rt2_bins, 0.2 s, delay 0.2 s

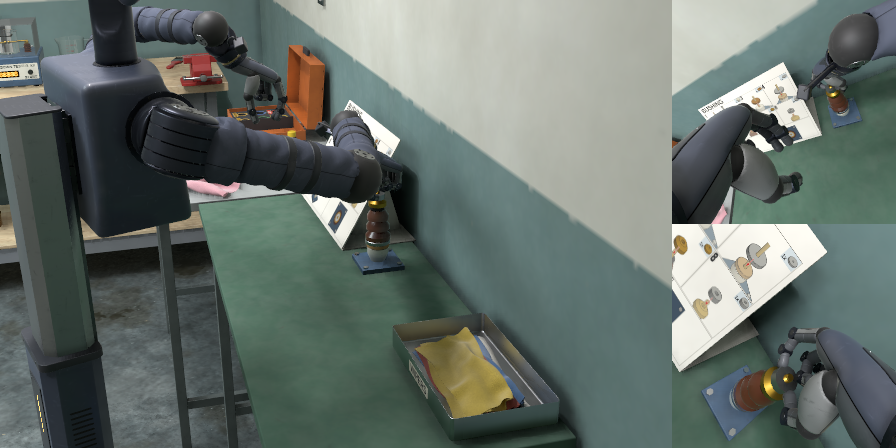R 632 74 162, 1 1 -100, 98 21 1, 8, tips 6 31 107, 28 65 108, 6 44 75, -10 40 67, -21 39 60. L 422 198 363, 0 -5 -100, -100 0 0, 33, tips 16 -22 125, 24 -71 126, 6 -71 126, -10 -40 66, -22 -39 59. Base. Camera -378 -1454 843, 47 80 -37, 86 -51 -2

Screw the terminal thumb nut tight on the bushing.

0 128 128 128 128 128 128 255 130 128 128 126 128 128 128 128 128 128 128 128 128 128 128 128 128 128 128 128 128 166 128 128 128 128 128 128 128 128 128 128 128 128 128 128 128 128 128 128
